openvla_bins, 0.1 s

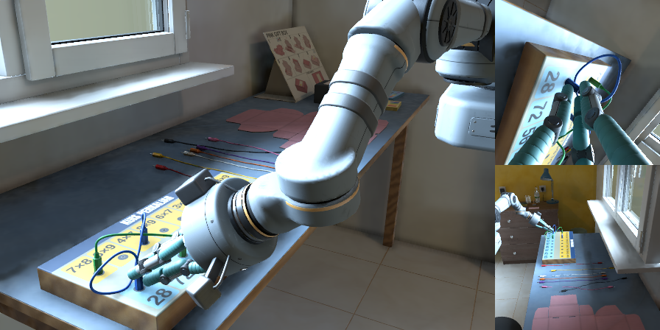R -138 143 641, -70 43 57, -64 -4 -76, 12. Camera 430, 0 -94 -35

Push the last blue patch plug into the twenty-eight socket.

128 128 128 128 128 128 47
